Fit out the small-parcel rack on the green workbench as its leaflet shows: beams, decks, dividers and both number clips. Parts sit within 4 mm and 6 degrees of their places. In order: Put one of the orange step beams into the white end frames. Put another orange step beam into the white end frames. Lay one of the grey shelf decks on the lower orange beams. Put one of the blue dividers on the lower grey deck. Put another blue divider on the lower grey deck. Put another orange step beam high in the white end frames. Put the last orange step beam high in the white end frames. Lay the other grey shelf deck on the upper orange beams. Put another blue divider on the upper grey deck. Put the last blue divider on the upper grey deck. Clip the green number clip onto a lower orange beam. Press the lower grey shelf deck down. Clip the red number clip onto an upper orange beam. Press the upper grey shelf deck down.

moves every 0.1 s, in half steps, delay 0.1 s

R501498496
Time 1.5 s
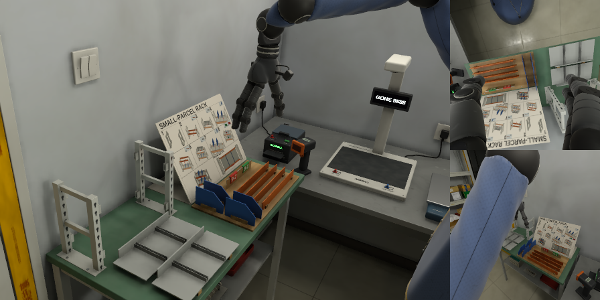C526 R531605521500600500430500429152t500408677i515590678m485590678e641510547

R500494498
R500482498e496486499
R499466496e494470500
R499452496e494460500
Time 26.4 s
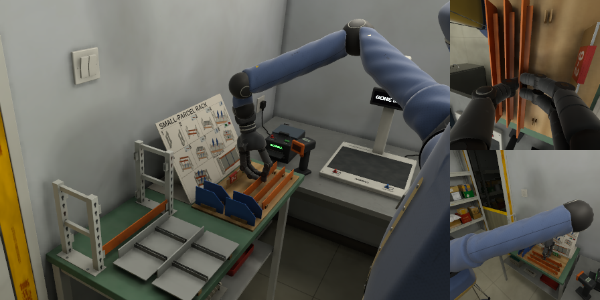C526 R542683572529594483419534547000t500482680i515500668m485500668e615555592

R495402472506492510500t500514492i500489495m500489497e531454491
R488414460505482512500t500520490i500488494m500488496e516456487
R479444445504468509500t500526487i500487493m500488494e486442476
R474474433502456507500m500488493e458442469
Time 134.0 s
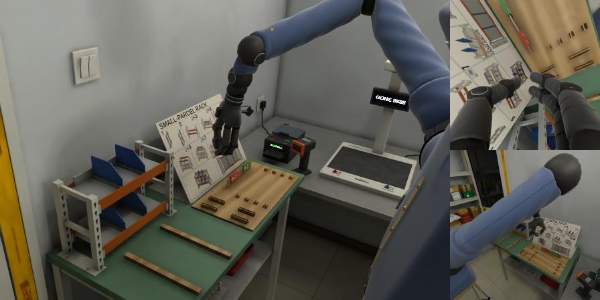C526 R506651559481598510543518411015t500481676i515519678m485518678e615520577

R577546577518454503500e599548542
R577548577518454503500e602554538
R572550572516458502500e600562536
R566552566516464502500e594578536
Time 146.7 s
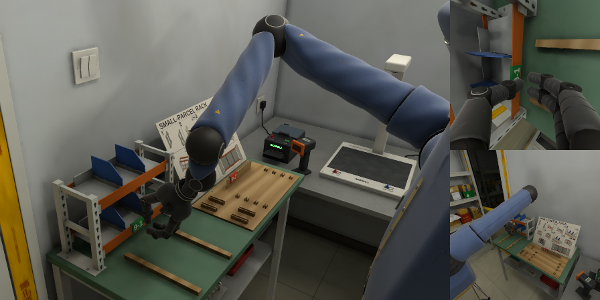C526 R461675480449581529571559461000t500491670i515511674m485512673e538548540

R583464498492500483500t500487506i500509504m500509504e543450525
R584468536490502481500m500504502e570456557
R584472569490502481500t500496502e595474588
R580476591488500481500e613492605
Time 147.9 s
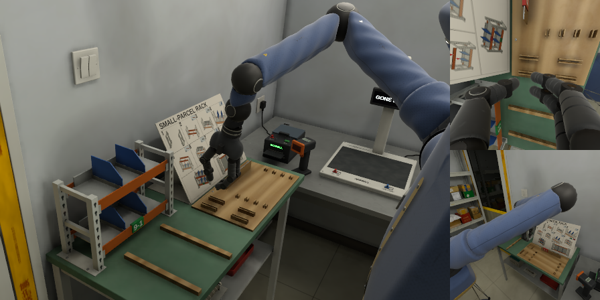C526 R503665532483598510585520451020t500478676i515520678m485520678e597542582

R542498618490502481500e567518527
R541504614492502483500e555516520
R539516605494500484500
R534530587495500486500
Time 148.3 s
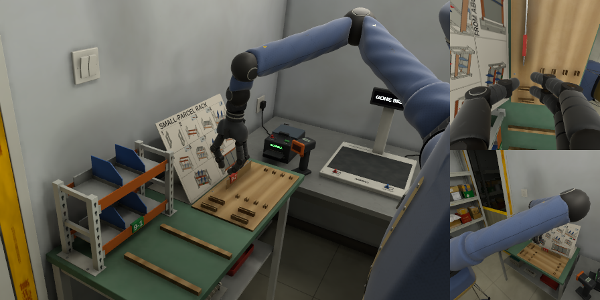C526 R513667561497600501587503450020t500478676i515520678m485520678e615547590

R526542567496500491500
R518540542
R513530522
R506514508
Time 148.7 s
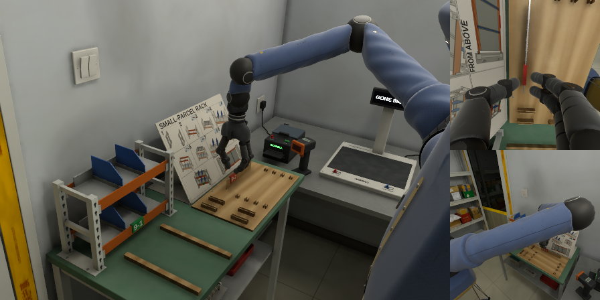C526 R518676572501600498587498450020t500478676i515520678m485520678e618553592

R502502500
hold
R501498496
hold
hold
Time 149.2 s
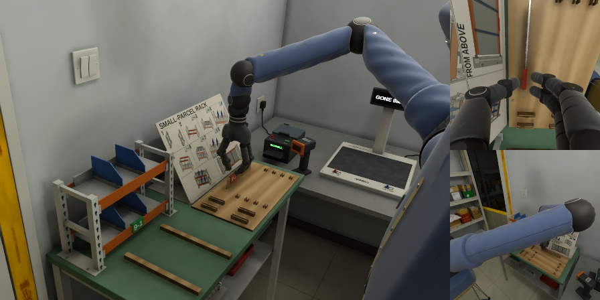C526 R518676572501600499587499450020t500478676i515520678m485520678e618553592

hold
R500508498e492500498
R500518498e490508499
R501522496
R501522496
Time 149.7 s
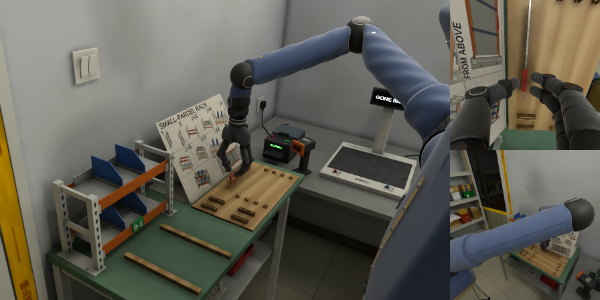C526 R518679572501600499587498450020t500478676i515520678m485520678e617554592

R500512498
R500502498
hold
hold
Rt500505500i500496500m500495500
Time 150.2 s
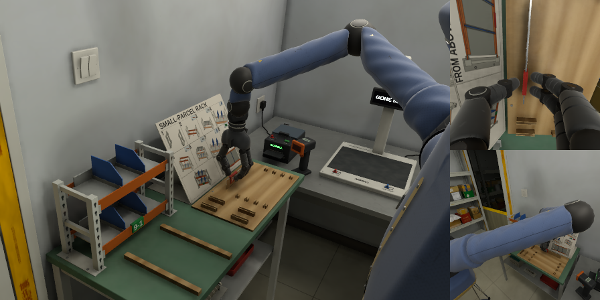C526 R518682572501600499587499450020t500478676i515520678m485520678e616555593

hold
R500498498t500505500i500496500m500495500
Rt500505500i500496500m500495500
Rt500505500i500496500m500495500
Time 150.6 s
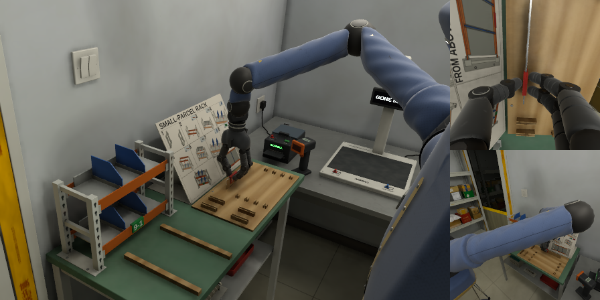C526 R518682572501600499587499450010t500483676i515516678m485515678e616555593

Rt500505500i500496500m500495500
Rt500501500i500501500m500499500
Rt500509495i500493497m500492496
Rt500519491i500486494m500485493
Rt500526486i500480491m500479490
hold
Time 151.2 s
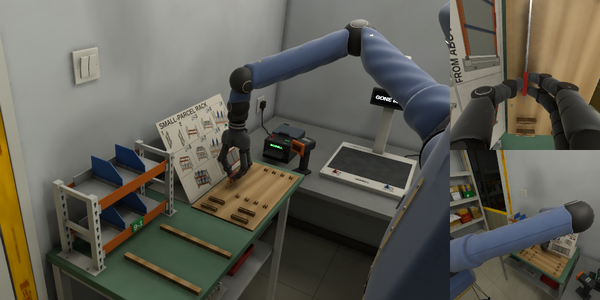C526 R518682572501600499587499450003t500487676i515513677m485512678e616555593

Rm500479490
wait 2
R501498496
hold
R500488498
R500472498
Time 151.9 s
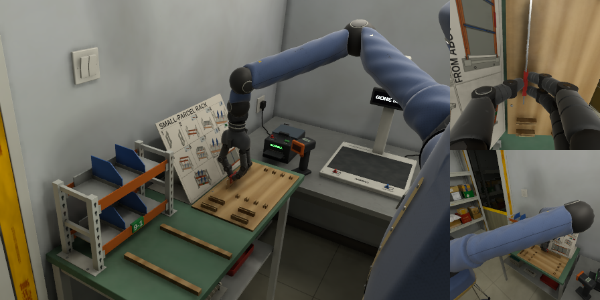C526 R518682572501600499587499450002t500488676i515512677m485512678e616555593

R502452492
R501436482
R495426464500502498500e495464488
R486420443e480456482
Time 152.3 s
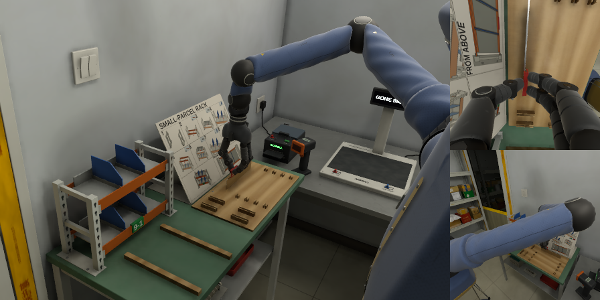C526 R518671570501600499587499450002t500488676i515513677m485512678e618549591

R473426421e464458478
R462440408e447466474
R453450399e434468469
R450454396e431466464
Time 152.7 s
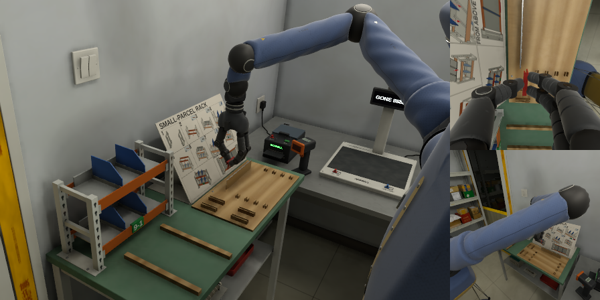C526 R511657553501600500586499449002t500488676i515513677m485512678e607540585

R451456395e430444451
R452456395e431442445
R450454396e432458450
R448458396e431476454
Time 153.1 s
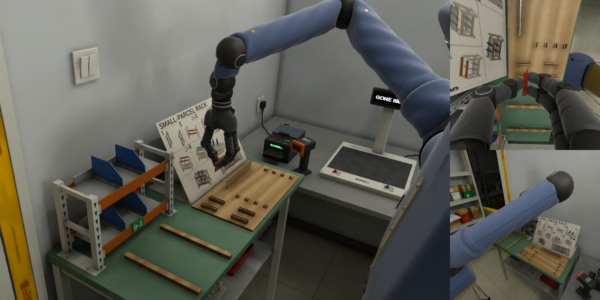C526 R500648530502600500586498449002t500488676i515513677m485512678e591528573

R443462399e428480451
R436468401e423484445
R430474404e420490442
R425482405e416496439
